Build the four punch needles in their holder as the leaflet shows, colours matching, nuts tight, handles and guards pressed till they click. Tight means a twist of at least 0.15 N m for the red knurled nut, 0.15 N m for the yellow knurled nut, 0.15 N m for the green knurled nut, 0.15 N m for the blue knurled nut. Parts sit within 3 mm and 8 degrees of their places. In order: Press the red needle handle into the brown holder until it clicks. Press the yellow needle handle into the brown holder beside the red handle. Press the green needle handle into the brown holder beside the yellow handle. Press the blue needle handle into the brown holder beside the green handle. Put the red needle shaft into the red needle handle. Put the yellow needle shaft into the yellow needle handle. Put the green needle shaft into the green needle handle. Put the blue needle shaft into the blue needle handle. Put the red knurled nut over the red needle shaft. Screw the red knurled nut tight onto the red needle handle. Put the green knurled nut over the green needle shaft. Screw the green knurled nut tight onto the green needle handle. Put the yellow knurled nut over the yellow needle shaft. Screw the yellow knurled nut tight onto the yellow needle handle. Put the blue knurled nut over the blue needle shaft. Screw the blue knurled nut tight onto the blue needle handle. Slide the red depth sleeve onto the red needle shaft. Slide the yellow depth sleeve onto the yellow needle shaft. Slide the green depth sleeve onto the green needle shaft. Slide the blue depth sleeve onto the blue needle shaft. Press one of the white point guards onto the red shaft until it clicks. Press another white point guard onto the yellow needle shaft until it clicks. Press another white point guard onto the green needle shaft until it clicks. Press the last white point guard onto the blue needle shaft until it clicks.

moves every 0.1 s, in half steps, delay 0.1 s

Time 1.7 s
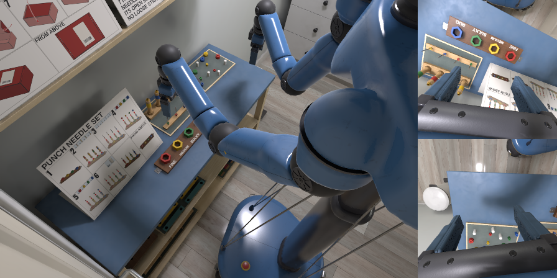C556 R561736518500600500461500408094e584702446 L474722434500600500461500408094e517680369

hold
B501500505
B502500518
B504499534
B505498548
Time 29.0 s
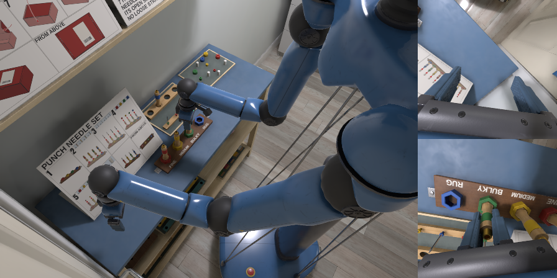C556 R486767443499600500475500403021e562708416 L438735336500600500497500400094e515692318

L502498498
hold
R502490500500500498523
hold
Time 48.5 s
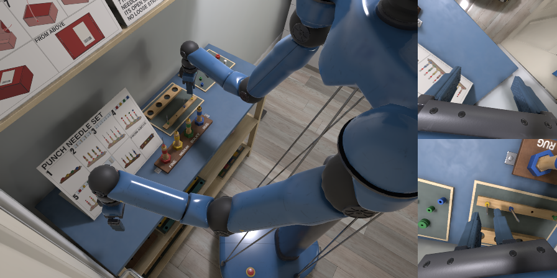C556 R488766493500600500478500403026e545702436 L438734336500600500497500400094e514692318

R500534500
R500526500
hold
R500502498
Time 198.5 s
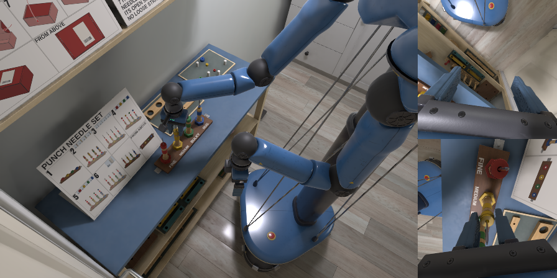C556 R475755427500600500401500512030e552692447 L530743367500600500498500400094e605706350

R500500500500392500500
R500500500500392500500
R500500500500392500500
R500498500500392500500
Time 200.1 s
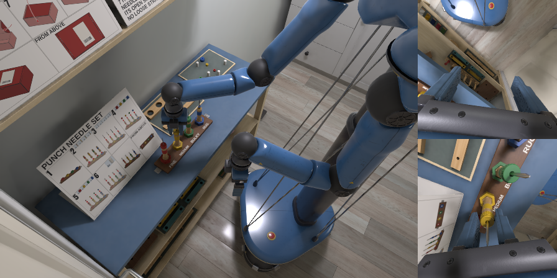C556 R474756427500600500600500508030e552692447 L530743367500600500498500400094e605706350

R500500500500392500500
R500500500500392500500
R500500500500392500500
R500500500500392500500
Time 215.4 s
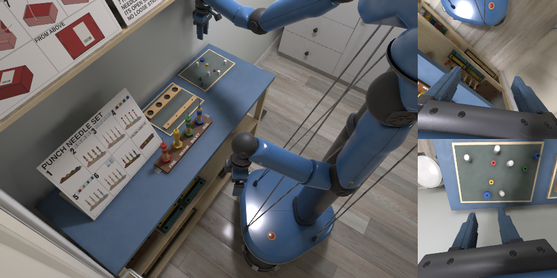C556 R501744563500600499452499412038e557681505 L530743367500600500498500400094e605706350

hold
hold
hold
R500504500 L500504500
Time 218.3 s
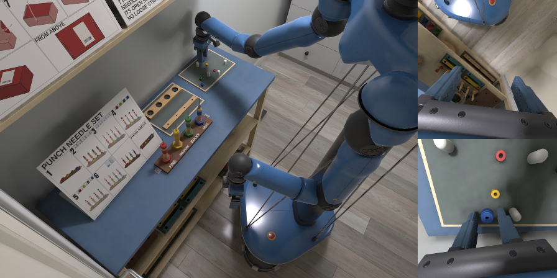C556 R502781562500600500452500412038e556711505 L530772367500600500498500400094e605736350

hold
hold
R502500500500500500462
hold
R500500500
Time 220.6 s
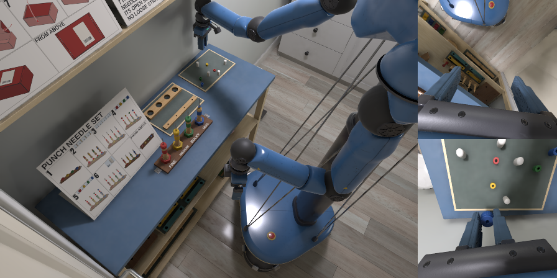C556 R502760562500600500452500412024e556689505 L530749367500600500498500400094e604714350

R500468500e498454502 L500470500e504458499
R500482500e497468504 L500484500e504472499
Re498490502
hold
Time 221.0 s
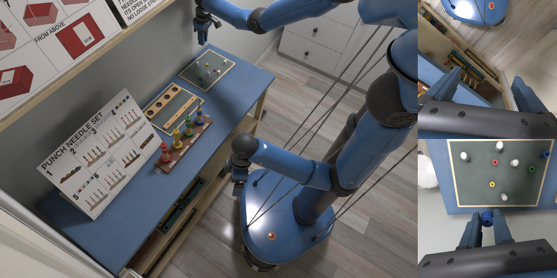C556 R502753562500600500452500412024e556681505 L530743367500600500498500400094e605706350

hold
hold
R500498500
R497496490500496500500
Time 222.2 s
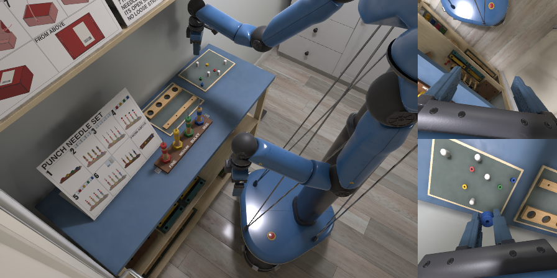C556 R494748537500600500491500400024e559690491 L530743367500600500498500400094e605706350

R480476426498464500500
R480476424500466500500
R480476424500466500500
R483476423498466500500
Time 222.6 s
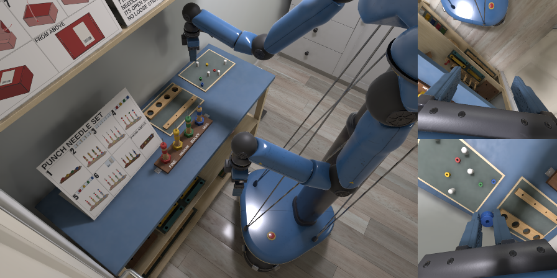C556 R489743520500600501518500402024e559693483 L530743367500600500498500400094e605706350

R485478423498466500500
R487478423500464500500
R491478424500464500500
R495480423498466500500
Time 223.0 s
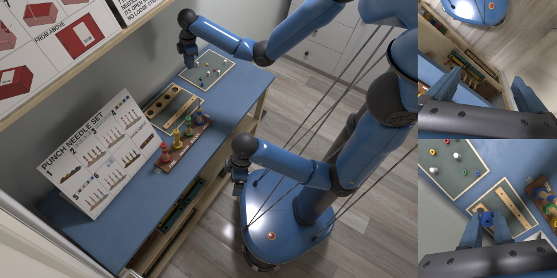C556 R486738503500600501544500410024e559695476 L530743367500600500498500400094e605706350

R497482421498466500500
R503486422500466500500
R513492421500466500500
R521498422498466500500
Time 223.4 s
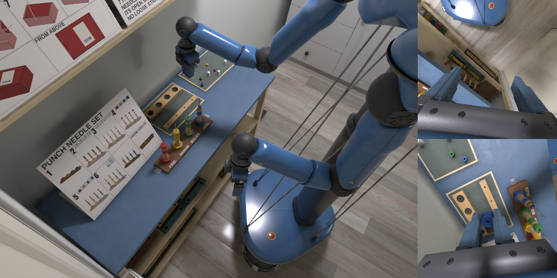C556 R486734485500600501566500425024e561697469 L530743367500600500498500400094e605706350

R527504425498464500500
R532508428500464500500
R536510430500466500500
R535512440498470500500
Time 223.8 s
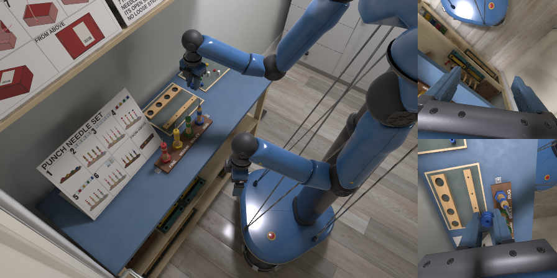C556 R492735468500600501584500446024e567700463 L530743367500600500498500400094e605706350

R531512454498476500500
R520508471500484500500
hold
R500502498
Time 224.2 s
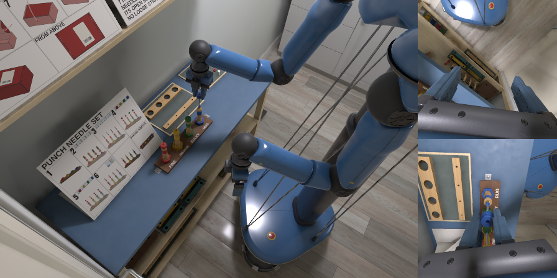C556 R498737459500600500592501460024e574703460 L530743367500600500498500400094e605706350

R500500500
hold
R500504500
R502516500
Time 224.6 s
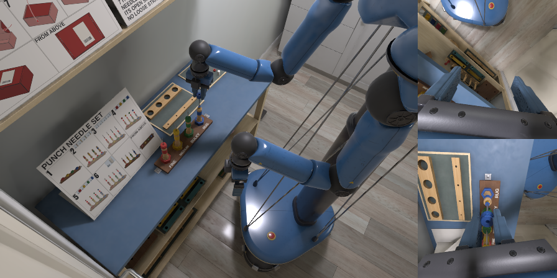C556 R498738459500600500592500460024e574703460 L530743367500600500498500400094e605706350

R502530502
R500542502
R500548500
R500548500
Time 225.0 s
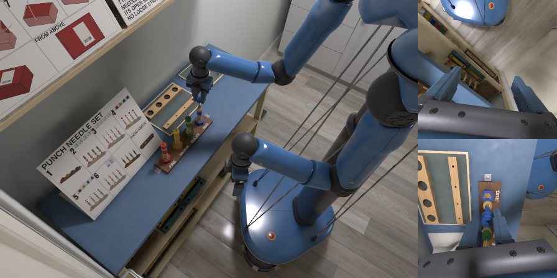C556 R498745460500600500592500460024e576703460 L530743367500600500498500400094e605706350

R500542500
R502532500
R502520500
hold
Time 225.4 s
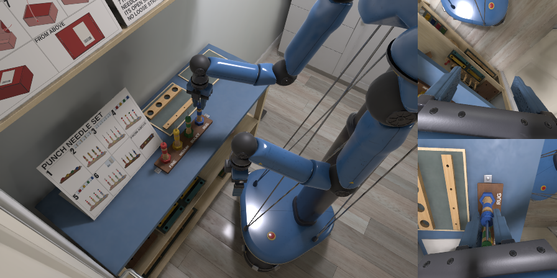C556 R498754460500600500592500460024e577703460 L530743367500600500498500400094e605706350

hold
R500502500500544500500
R500502500500590500500
R502502500500606500500
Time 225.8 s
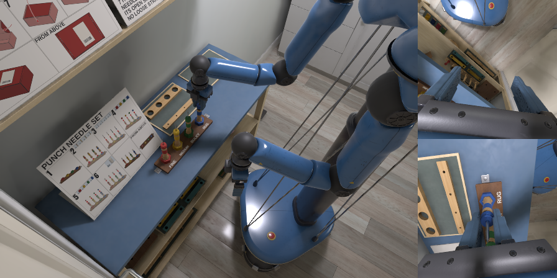C556 R498754460500600500580500440024e578703460 L530743367500600500498500400094e605706350

R500502500500608500500
R500502500500606500500
R500502500500606500500
R500502500500608500500
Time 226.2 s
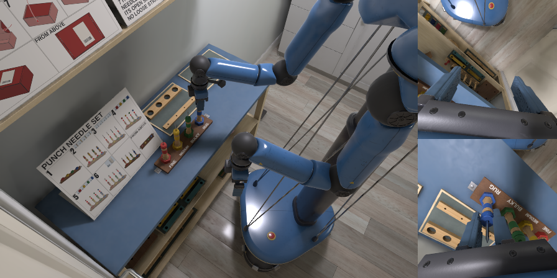C556 R498754459500600500511500401024e577703460 L530743367500600500498500400094e605706350

R500502500500608500500
R500502500500608500500
R500502500500606500500
R500502500500606500500
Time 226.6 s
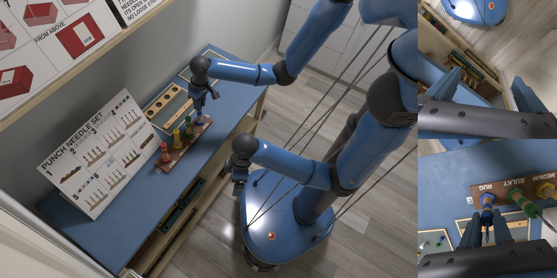C556 R498754459500600500435500424024e577703460 L530743367500600500498500400094e605706350

R500502500500608500500
R500502500500608500500
R500502502500608500500
R500502502500606500500
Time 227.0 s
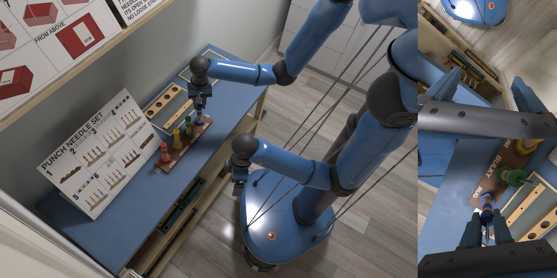C556 R498754459500600500400500496024e577703460 L530743367500600500498500400094e605706350

R500502502500606500500
R500502502500608500500
R500502502500608500500
R500502502500608500500
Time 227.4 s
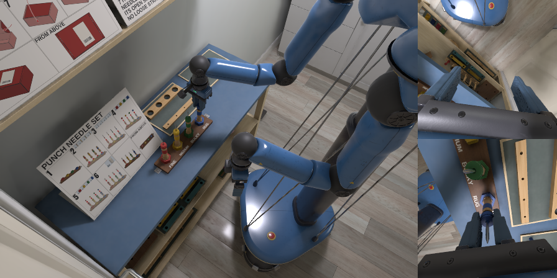C556 R498754459500600500428500570024e577703460 L530743367500600500498500400094e605706350

R500502502500600500500
R502502502500562500500
hold
hold
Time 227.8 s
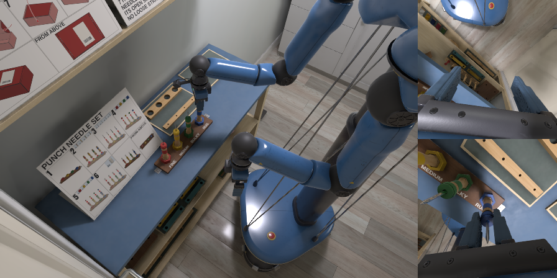C556 R497754459500600500478500598024e577703460 L530743367500600500498500400094e605706350

hold
R502502500500500498510
R500502500500500498507
hold
hold
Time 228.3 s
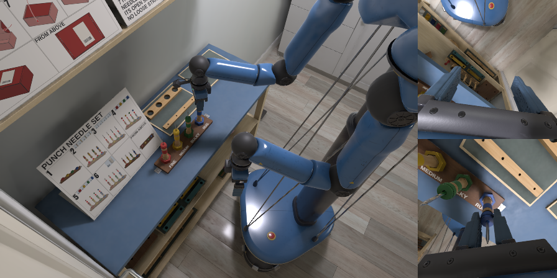C556 R498755459500600500479500598032e577703460 L530743367500600500498500400094e605706350

R502498500500476500500
R502498500500432500500
R500498500500402500500
R500500500500392500500
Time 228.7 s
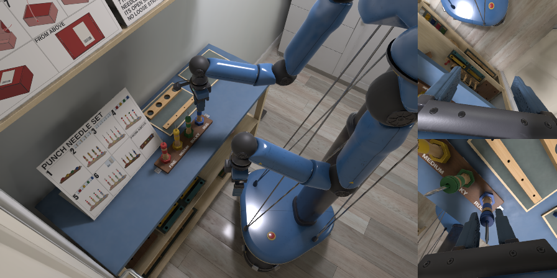C556 R498755459500600500455500589031e577703460 L530743367500600500498500400094e605706350

R500500500500392500500
R500500500500392500500
R500500500500392500500
R502500500500392500500
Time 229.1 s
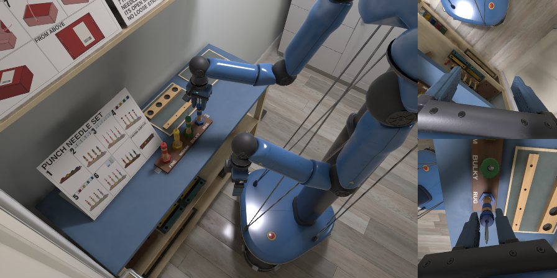C556 R497755459500600500404500527031e577703460 L530743367500600500498500400094e605706350

R502498500500392500500
R500498500500392500500
R500500500500392500500
R500500500500392500500
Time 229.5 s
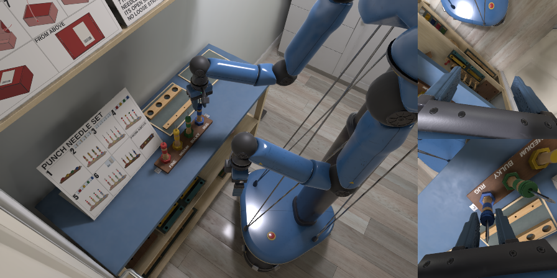C556 R498755459500600500416500446031e577703460 L530743367500600500498500400094e605706350

R500500500500392498500
R500498500500392498500
R500498500500392500500
R500500500500392500500
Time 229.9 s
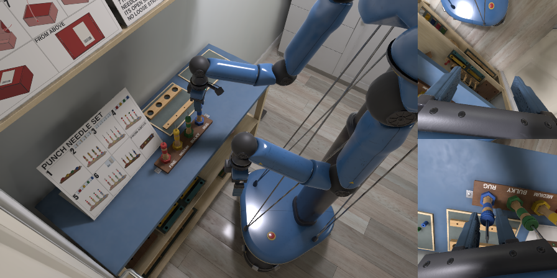C556 R498755459500600500483500401031e577703460 L530743367500600500498500400094e605706350

R502500500500392500500
R500500500500392500500
R500500500500392500500
R500500500500392500500
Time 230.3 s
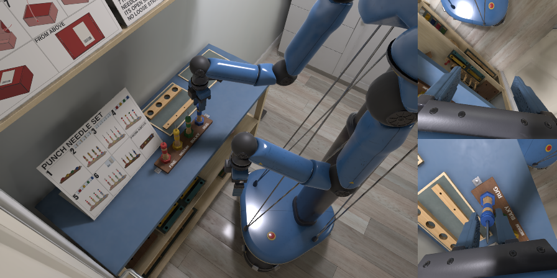C556 R498755459500600500562500422031e577703460 L530743367500600500498500400094e605706350

R500500500500392500500
R500498500500392500500
R500498500500392500500
R502500500500392500500
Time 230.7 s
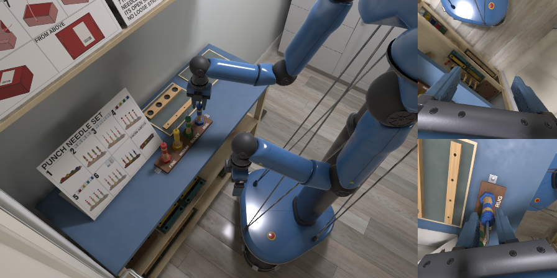C556 R498755459500600500600500494031e577703460 L530743367500600500498500400094e605706350

R502500500500392500500
R500500500500392500500
R500500500500392500500
R500500500500392500500
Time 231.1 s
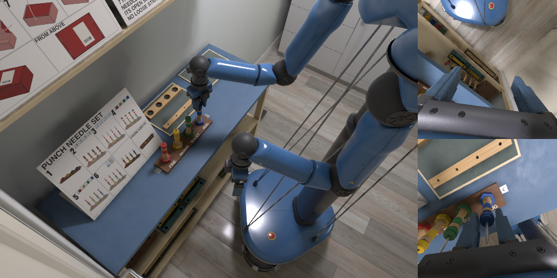C556 R498755459500600500572500570031e577703460 L530743367500600500498500400094e605706350

R500498500500416500500
R500498500500462500500
R500500500500492500500
hold
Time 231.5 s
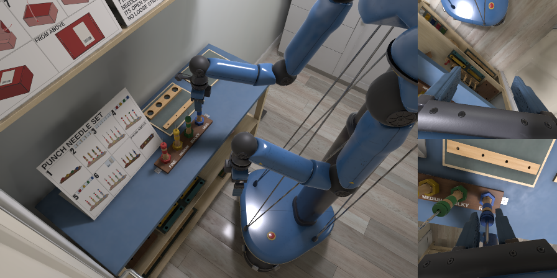C556 R498755459500600500521500598031e577703460 L530743367500600500498500400094e605706350

R500500500500500500481
hold
hold
hold
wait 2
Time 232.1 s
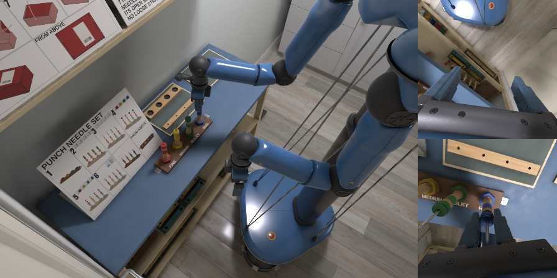C556 R498755459500600500520500598023e577703460 L530743367500600500498500400094e605706350

hold
hold
R502500500500526500500
R502500500500570500500
R502500500500598500500
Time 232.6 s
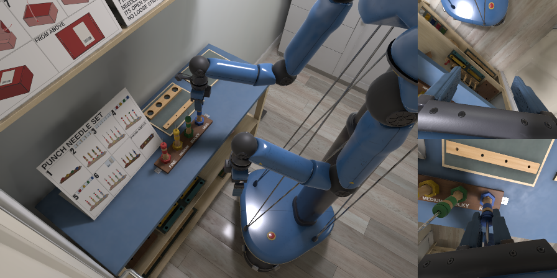C556 R498755459500600500529500596022e577703460 L530743367500600500498500400094e605706350

R502500500500606500500
R502500500500608500500
R502500500500608500500
R500500500500608500500
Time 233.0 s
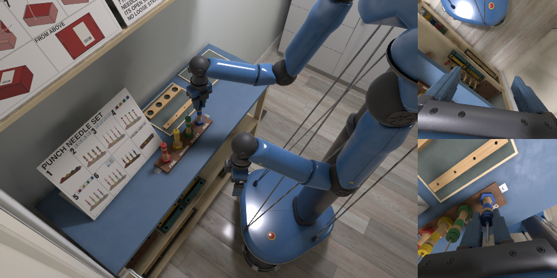C556 R498755459500600500588500547022e577703460 L530743367500600500498500400094e605706350

R500500500500608500500
R500500500502610500500
R500500500502608500500
R500500500500608500500
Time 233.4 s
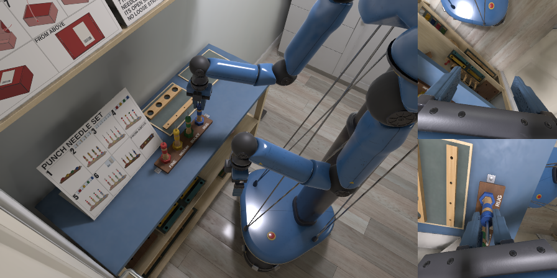C556 R498755459500600500594500466022e577703460 L530743367500600500498500400094e605706350

R500500500500608500500
R500500500502608500500
R500500500502608500500
R500500500500608500500
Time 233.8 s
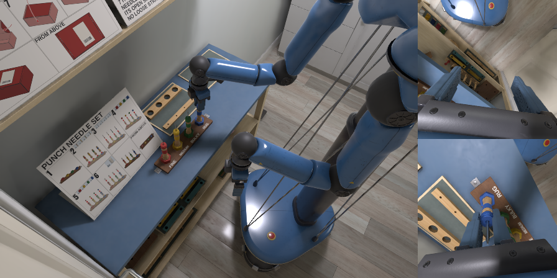C556 R498755459500600500538500407022e577703460 L530743367500600500498500400094e605706350

R500500500500608500500
R500500500502608500500
R500500500502608500500
R500500502500608500500
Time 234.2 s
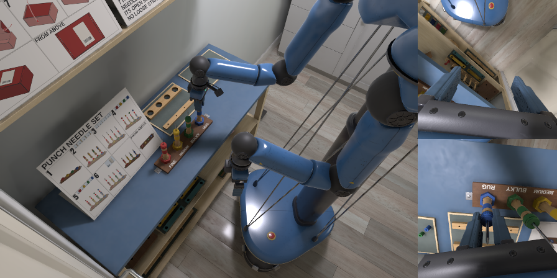C556 R498755459500600500457500410022e577703460 L530743367500600500498500400094e605706350

R500500502500608500500
R500500502500610500500
R500500502500608500500
R500500502500608500500
